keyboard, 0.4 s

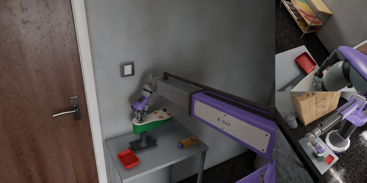R 8 550 846, 0 100 2, -70 1 -72, 0, tips 17 34 122, 16 62 122, 7 32 71, -8 28 66, -17 31 57. Base. Camera 755, -1 41 91, 100 2 0

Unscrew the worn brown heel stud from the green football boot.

> r2 w1 q10 thumb 1 -17 6 index -2 15 3 middle 0 0 1 ring 0 0 1
